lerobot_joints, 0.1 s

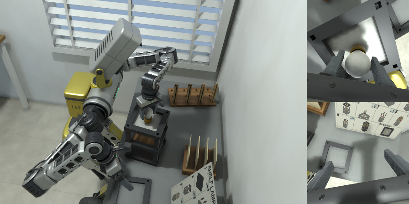R joints 110 117 -62 134 -74 100 -10, 249 -420 332, 50 0 -87, 43 -87 25, 110. L joints 106 4 -76 106 109 -99 -121, 276 -55 292, 0 -1 -100, -74 -68 0, 57. Torso joints 306. Base. Camera 381 -923 1245, -7 71 -70, 99 14 5
{"right_j1.pos": 109.9, "right_j2.pos": 116.6, "right_j3.pos": -62.3, "right_j4.pos": 133.7, "right_j5.pos": -73.8, "right_j6.pos": 100.1, "right_j7.pos": -10.4, "right_grip.pos": 100, "left_j1.pos": 105.8, "left_j2.pos": 3.9, "left_j3.pos": -75.8, "left_j4.pos": 106.4, "left_j5.pos": 109.3, "left_j6.pos": -99.4, "left_j7.pos": -121.5, "left_grip.pos": 52, "t1.pos": 305.8, "forward.pos": 0.0, "left.pos": 0.0, "turn_left.pos": 0.0}

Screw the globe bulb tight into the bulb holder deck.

{"right_j1.pos": 109.9, "right_j2.pos": 116.4, "right_j3.pos": -62.0, "right_j4.pos": 133.5, "right_j5.pos": -73.6, "right_j6.pos": 100.3, "right_j7.pos": -10.4, "right_grip.pos": 100, "left_j1.pos": 109.4, "left_j2.pos": 4.8, "left_j3.pos": -78.7, "left_j4.pos": 106.3, "left_j5.pos": 111.9, "left_j6.pos": -96.0, "left_j7.pos": -95.3, "left_grip.pos": 52, "t1.pos": 304.3, "forward.pos": 0.1, "left.pos": 0.1, "turn_left.pos": 0.0}
